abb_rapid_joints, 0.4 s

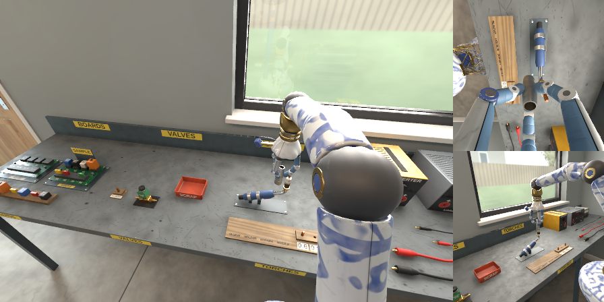R joints -13 24 -8 79 4 78 37, 546 64 238, -1 0 -100, 85 -53 -1, 18, tips 0 -16 146, 16 9 146, -15 9 146. Torso joints 471. Base. Camera 26 166 710, 78 14 -60, 17 -99 0
MoveAbsJ [-13.2,23.9,-8.4,79.1,3.7,77.7,36.9], vmax, fine, tool0;
g_MoveTo 18.1;
Set_thumb [0.0,-15.7,145.6];
Set_index [16.2,8.8,145.8];
Set_middle [-14.8,8.5,146.4];
Set_torso [471.1];
Set_base [0.0,0.0,0.0];

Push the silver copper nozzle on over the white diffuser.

MoveAbsJ [-7.1,30.1,-7.4,62.4,3.5,88.2,22.4], vmax, fine, tool0;
g_MoveTo 21.1;
Set_thumb [0.0,12.5,127.6];
Set_index [-18.2,-9.9,117.6];
Set_middle [19.7,-11.4,117.0];
Set_base [-0.1,0.0,0.0];
